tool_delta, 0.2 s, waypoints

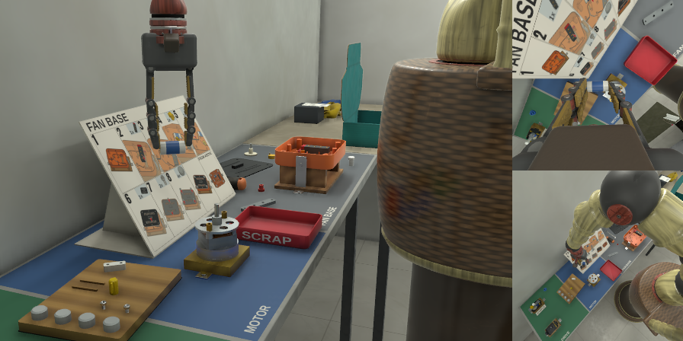R -153 192 923, -1 100 -1, 97 1 25, 45. Base. Camera 414, 0 27 96, 100 0 0

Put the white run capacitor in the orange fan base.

R539541499499501489491
